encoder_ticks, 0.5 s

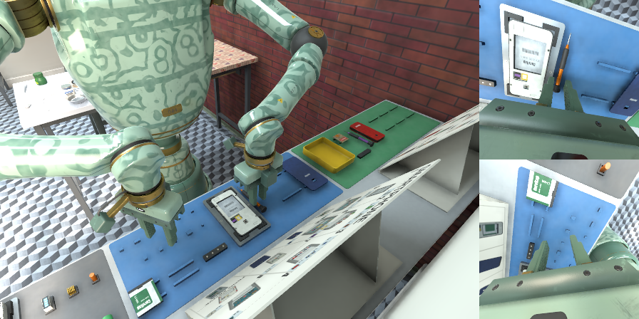R joints 68 40 -84 103 97 -100 -29, 440 -181 76, 1 0 -100, -85 -53 0, 42. L joints 72 19 -96 86 94 -90 99, 451 66 33, 1 0 -100, -3 100 0, 20. Torso joints 370. Base. Camera 793 -236 542, -62 45 -64, 59 80 -1
2821,2505,1090,3215,3151,915,1723,42,2867,2269,959,3028,3122,1023,3177,20,370,0,0,2048

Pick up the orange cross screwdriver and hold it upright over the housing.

2821,2505,1090,3215,3151,915,1723,42,2857,2265,957,3019,3111,1032,3171,20,370,0,0,2048
